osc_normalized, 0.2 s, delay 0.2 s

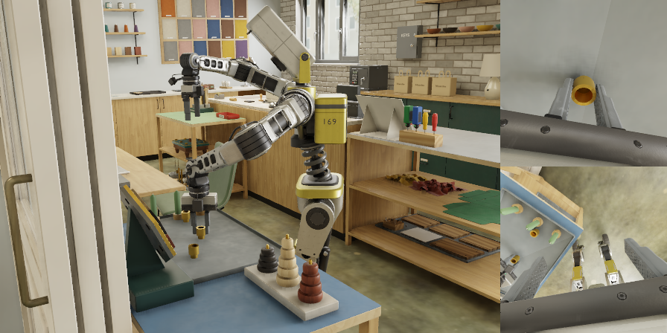R 465 -23 1183, 0 0 -100, 0 -100 0, 110. L 336 348 855, 0 0 -100, -99 -14 0, 30. Base. Camera -126 1788 1417, 19 -95 -23, -98 -19 -3

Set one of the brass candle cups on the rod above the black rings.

[0.000, 0.000, 0.000, 0.000, 0.000, 0.000, -1.00, -0.185, 0.174, 0.107, 0.001, 0.000, 0.281, 0.57, 0.000, 0.000, 0.000]
